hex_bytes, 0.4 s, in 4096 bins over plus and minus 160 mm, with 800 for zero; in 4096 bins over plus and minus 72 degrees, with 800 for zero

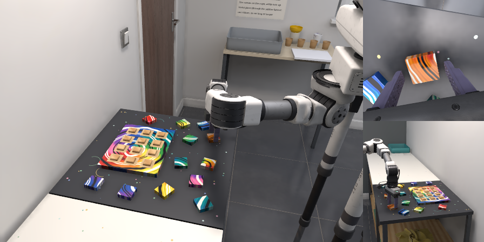R 160 720 1069, 0 100 0, 14 0 -99, 70. Base. Camera 749, 1 52 85, 100 -3 0

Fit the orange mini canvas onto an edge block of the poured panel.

7FC7FF88B800800800904800800800
